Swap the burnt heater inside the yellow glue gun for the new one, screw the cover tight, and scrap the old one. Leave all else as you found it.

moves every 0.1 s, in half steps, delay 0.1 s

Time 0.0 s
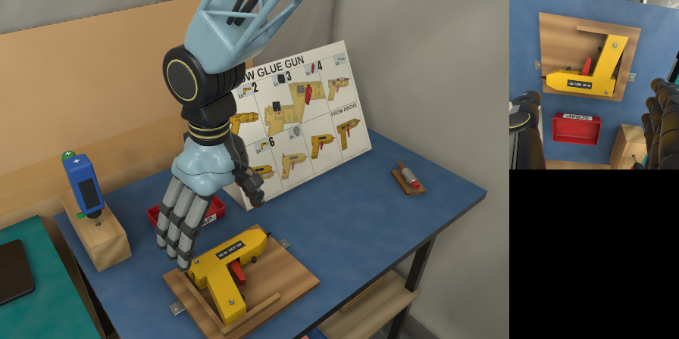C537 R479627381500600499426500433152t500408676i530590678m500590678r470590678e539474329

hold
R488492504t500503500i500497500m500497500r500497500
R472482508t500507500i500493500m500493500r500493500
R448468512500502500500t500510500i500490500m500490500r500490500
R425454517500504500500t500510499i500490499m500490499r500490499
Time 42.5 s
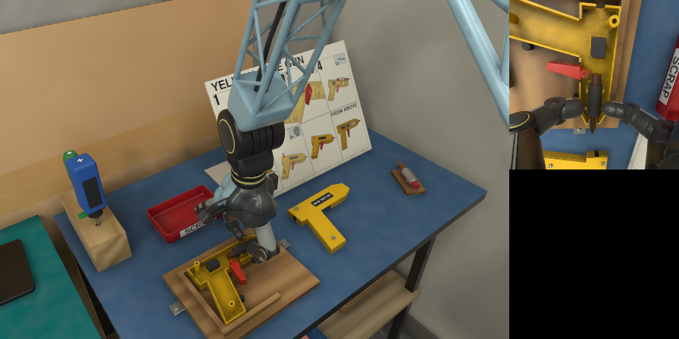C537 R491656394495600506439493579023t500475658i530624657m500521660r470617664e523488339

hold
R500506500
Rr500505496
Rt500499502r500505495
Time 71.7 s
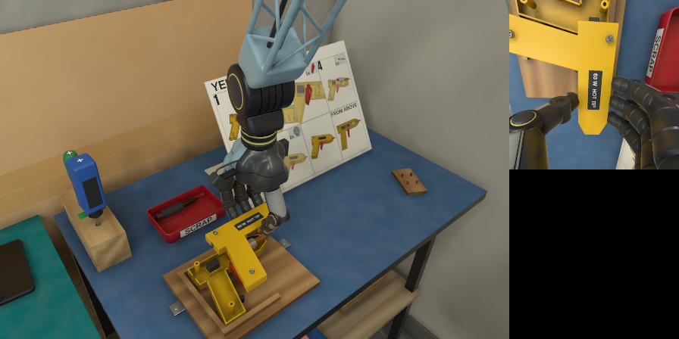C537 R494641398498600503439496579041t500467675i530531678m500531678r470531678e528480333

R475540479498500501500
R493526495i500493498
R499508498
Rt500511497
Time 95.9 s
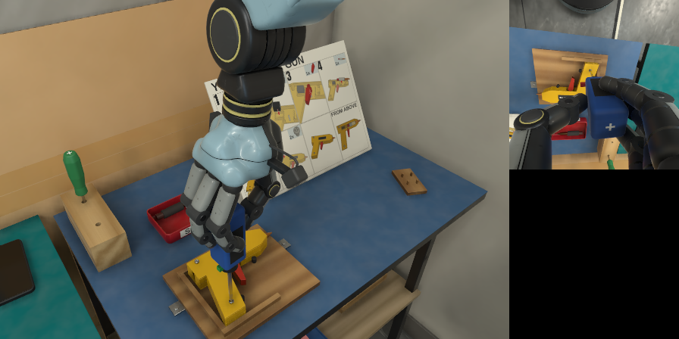C537 R488608361488599494424487436035t500481673i530515675m500539679r470516676e554459307

hold
hold
hold
hold
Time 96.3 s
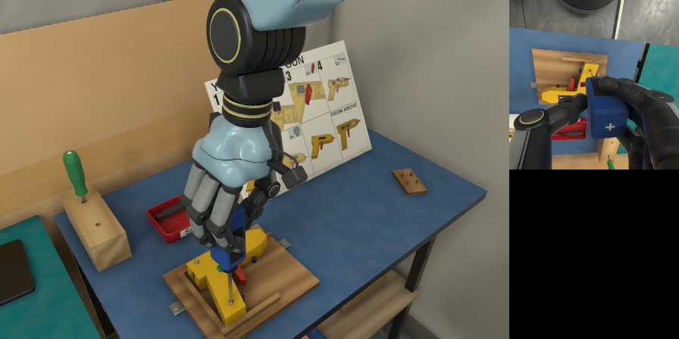C537 R488608361488599494424487436035t500481673i530515675m500539679r470516676e554459307

hold
hold
hold
hold
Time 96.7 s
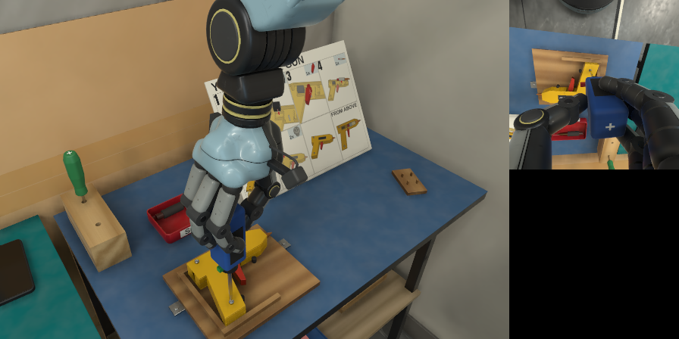C537 R488609361488599494424487436035t500481673i530515675m500539679r470516676e554459307

hold
hold
hold
hold
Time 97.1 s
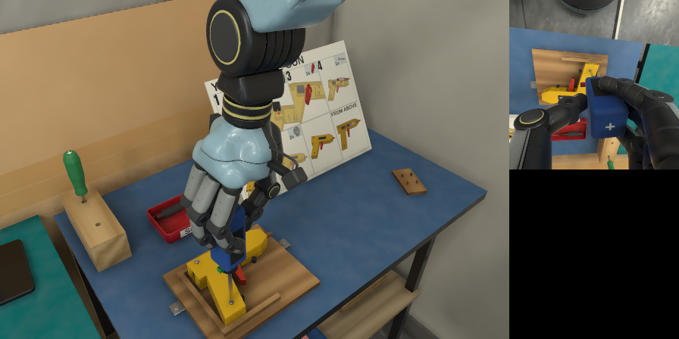C537 R488609361488599494425487436035t500481673i530515675m500540679r470516676e554459307

hold
hold
hold
hold
hold
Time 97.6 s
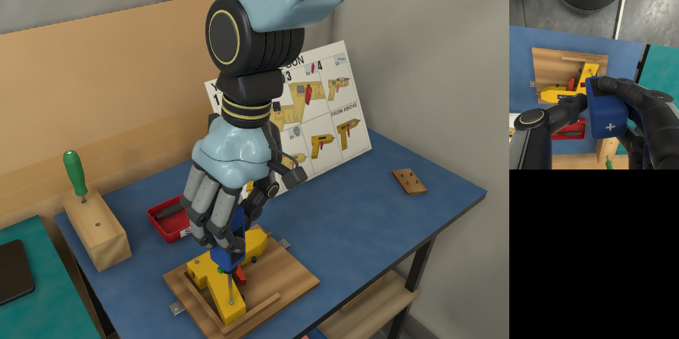C537 R487609361488599494426487434035t500481673i530514675m500540679r470516676e554459307

R502514499
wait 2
R502512499
R502506499
R502502499499502498500
R502502499499496498500
R500502500500490500500
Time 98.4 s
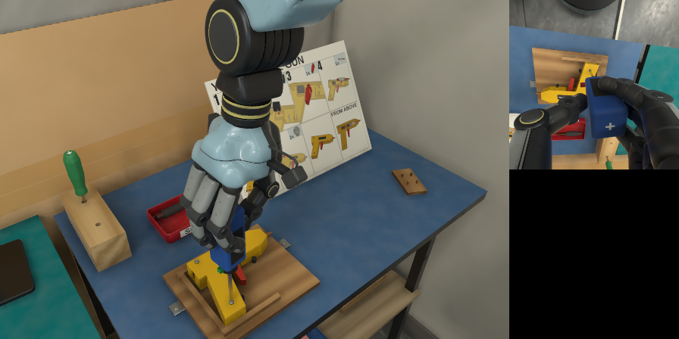C537 R487609361489599494426487434036t500480673i530514675m500540679r470515676e554459307

R500502500500488500500
R501500502502490499500r500498499
R500492500
R499484498
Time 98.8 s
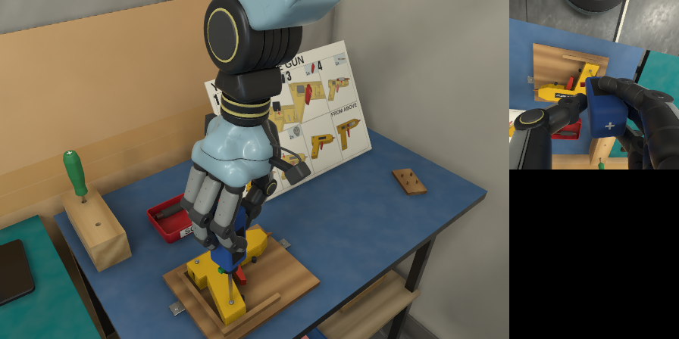C537 R487609361489599493432488428036t500480673i530515675m500539679r470515675e554459308

R496468502
R489458508500502500500
R463458524498504501500
R436464541498506501500
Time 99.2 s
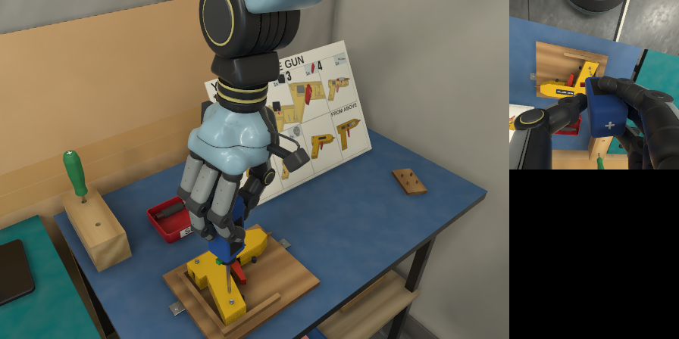C537 R486603362490599493431488428036t500480673i530514675m500539679r470515675e555458305

R418476551500510500500
R412484552500510500500
R410488553499510503500
R412490556501510502500
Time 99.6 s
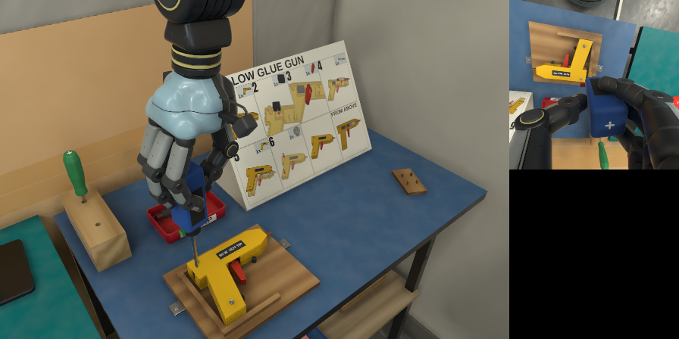C537 R470597372489599493427488433036t500480673i530514675m500539679r470515675e548462313

R413490553501510502500
R410488553501510502500
R412488556501510502500
R414490555502510504500
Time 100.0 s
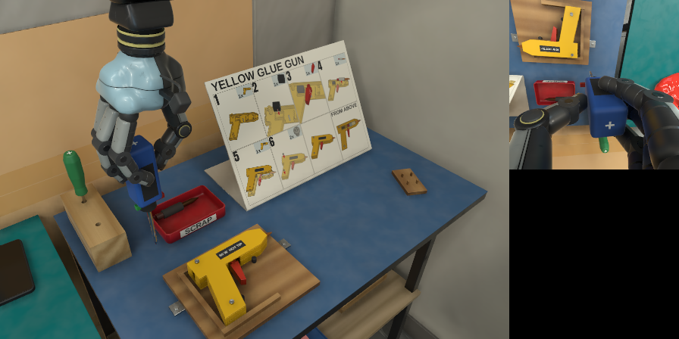C537 R451595384489599494422487438036t500480673i530514675m500539679r470515675e538471324

R412490552502510504500
R412490552501512502500
R415496553501510502500
R424508548502508504500
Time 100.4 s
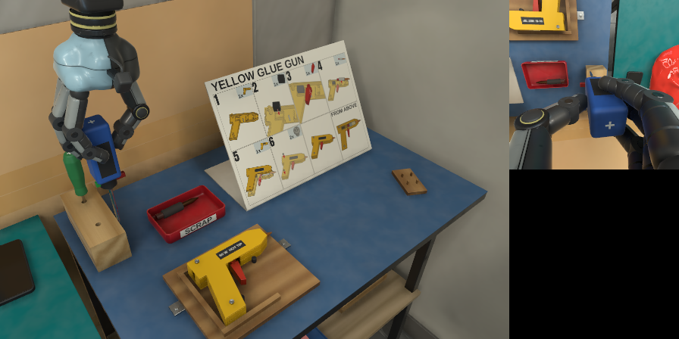C537 R432593396488599495418487445036t500480673i530514675m500539679r470515675e525481333

R447522533502506504500
R473532517
R491522505
Rr500499500
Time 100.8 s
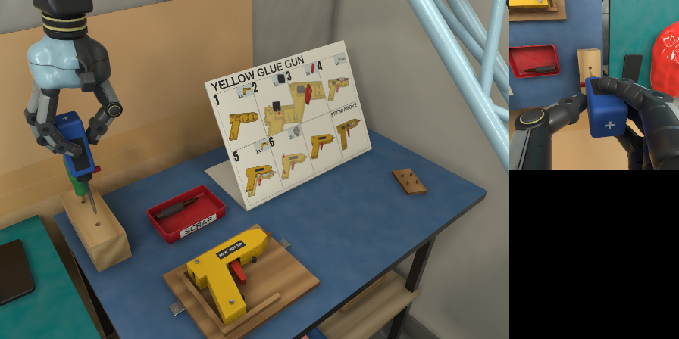C537 R420598403487599495416486448036t500480673i530514675m500539679r470515675e516492339

hold
hold
R501506497497496499500
R500514496496492497500
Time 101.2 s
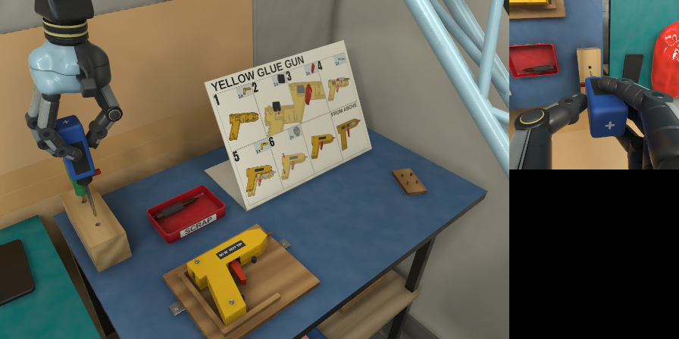C537 R420599403486599496416486448036t500480673i530514675m500539679r470515676e516492339

R501522497
R501526497499496498500
R502530499
R500534500
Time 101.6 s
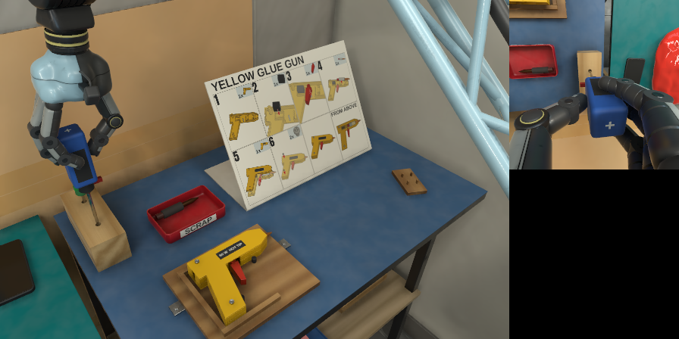C537 R420603402488599494418486445036t500480673i530514675m500539679r470515676e515495341

R500540500
R500546500
R500548500
R500540500t500512496m500482497
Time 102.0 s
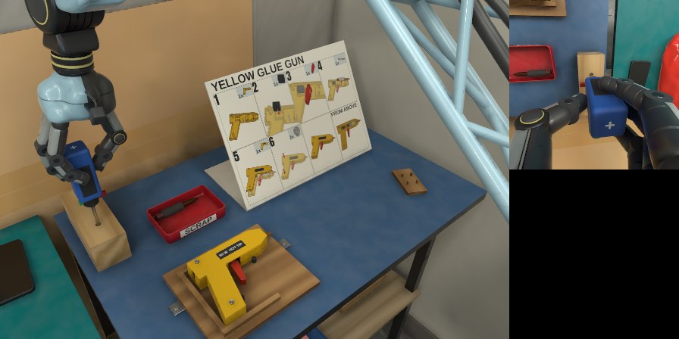C537 R420613402488599493418487445036t500480673i530514675m500539679r470515676e513498343

R501520497t500504499i500499500m500494500r500499500
Rt500499500i500501500m500501500r500501500
R500498500
Ri500501500r500502500
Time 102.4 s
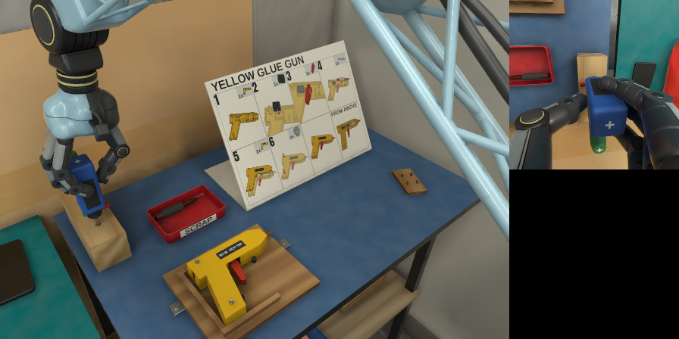C537 R420618402488599494418487445038t500479674i530515675m500541680r470515676e512500344

R500498500t500499500i500502500m500500499
Rt500497500i500504500m500502500r500504500
Rt500490501i500513501m500505500r500512501
Rt500486501i500518502m500508499r500522501
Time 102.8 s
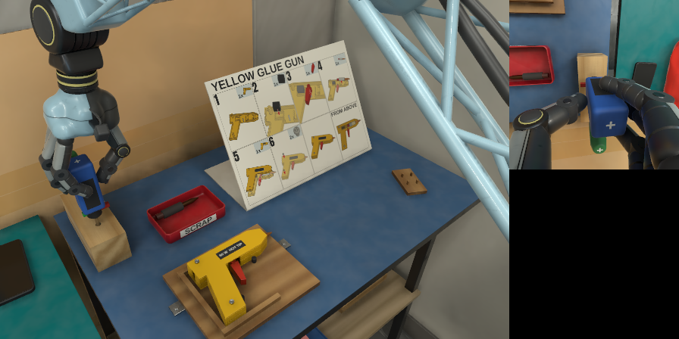C537 R420618402488599494418487445041t500478674i530516675m500543679r470516676e512500344

Rt500484501i500522502m500510498r500526501
Rt500484501i500526501m500512498r500526501
Rt500485501i500530500m500512498r500527500
Rt500488501i500529499m500510499r500524499
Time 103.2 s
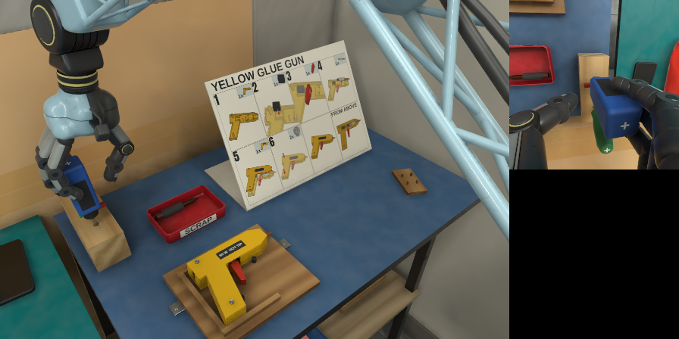C537 R420618403488599494418487445071t500462675i530536677m500557678r470540677e512500344

Ri500522498m500506499r500517498
Ri500502500m500499500r500499500
Ri500489502m500494501r500489502
Ri500485502m500492501r500487502
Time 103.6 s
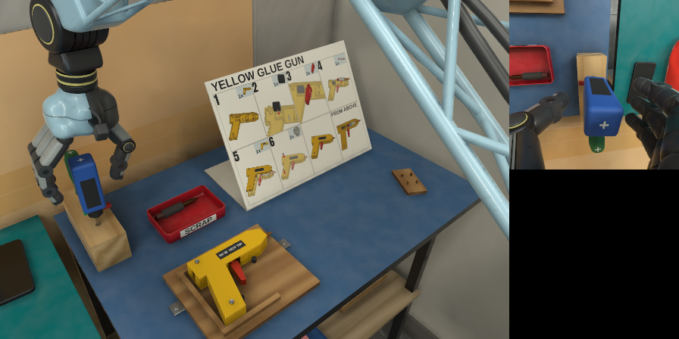C537 R420618402488599494418487445091t500451676i530563676m500565677r470562676e512500344

Rm500494501
Rm500495500r500496500
Rm500496500
hold
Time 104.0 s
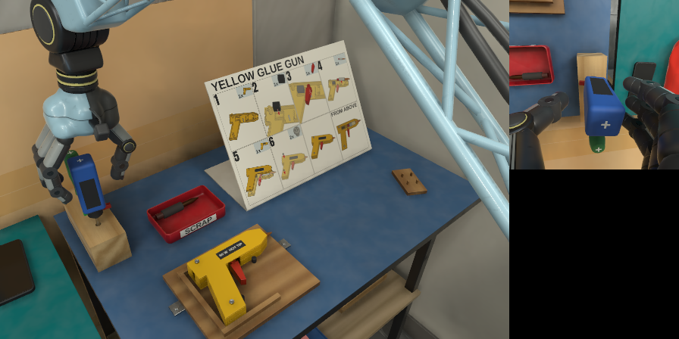C537 R420618402488599494418487445084t500450676i530549678m500557678r470549678e512500344

R500502500t500497500i500502500m500499500r500502500
R496518497501504497500
R493536495502506495500m500499500
R485554492502508495500m500498500
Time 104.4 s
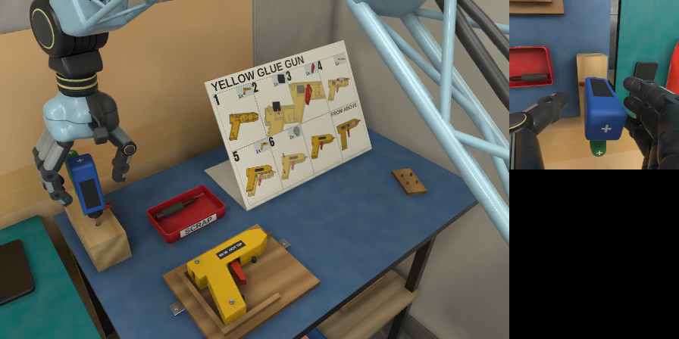C537 R420621402489599494417488446084t500448676i530550678m500555678r470550678e511501344

R482558492499510498500m500497500
R483542489493508508500m500497500
R484518491490504519500m500497500
R489502492489500522500
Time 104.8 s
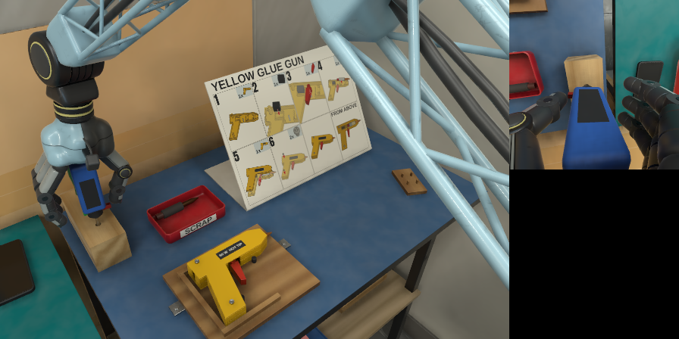C537 R416631400487599492414484451082t500447676i530551678m500553678r470550678e507507346

R493500495491500516500
R494502497
Rt500502500
R500498500499500503500t500501500
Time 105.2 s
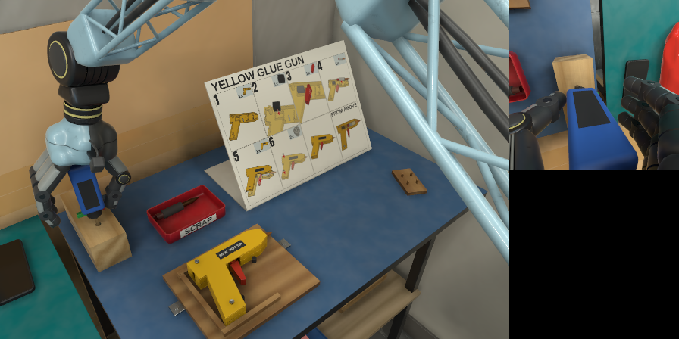C537 R414631399478597487416474453081t500446676i530551678m500551678r470550678e512508350

hold
hold
R503494501503498494500t500502500i500498500m500498500r500498500
R506488503509498486500i500499500m500499500r500499500
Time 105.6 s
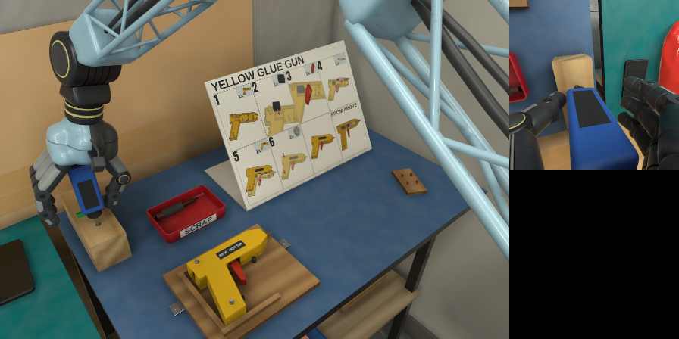C537 R414631399478597487416474453081t500447676i530551678m500551678r470550678e513508351

R507480505512498480500t500507499i500496500m500496500r500496500
R510468506516498475500t500510499i500495500m500495500r500495500
R510440506513500477500t500506499i500497500m500497500r500497500
R506412503509500484500t500499500i500501500m500501500r500501500
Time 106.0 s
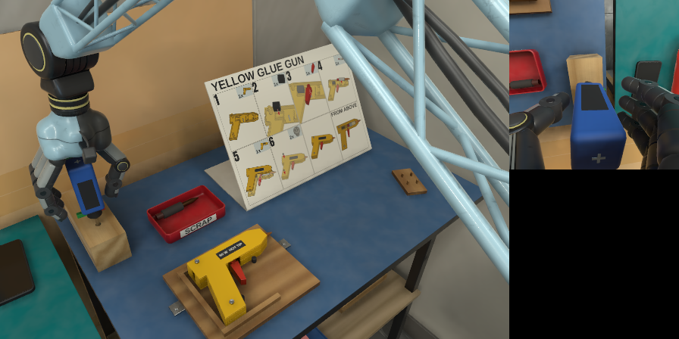C537 R416625400492600495414491450070t500454675i530547678m500547678r470546678e506505344

R506398503508500489500t500493500i500504500m500504500r500504500
R504396500505500493500t500493501r500504500
R511400492
R522410481
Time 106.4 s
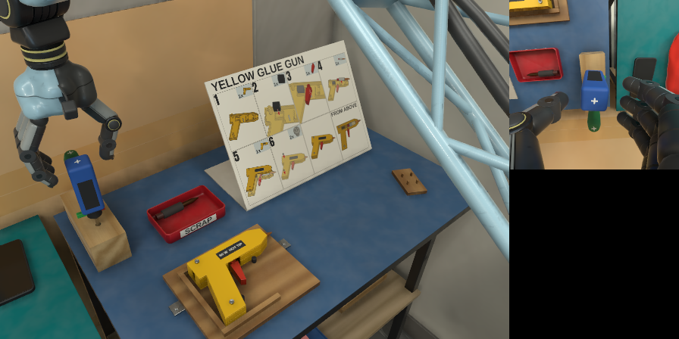C537 R418604401499600500414499450077t500449676i530549678m500550678r470549678e506497337

R544436460501500497500t500499500
R565466440
R575480433
R572482436
